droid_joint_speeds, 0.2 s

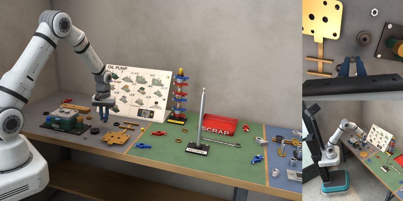R joints -18 36 105 1 39 -28, 561 166 866, 0 1 -100, -71 70 1, 16. Torso joints 483. Base. Camera -112 -967 1459, 62 70 -35, 76 -65 3

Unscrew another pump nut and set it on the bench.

[0.06, 0.23, -0.07, 0.00, -0.14, 0.33, 1.00, 0.000, 0.000, 0.000, 0.00]
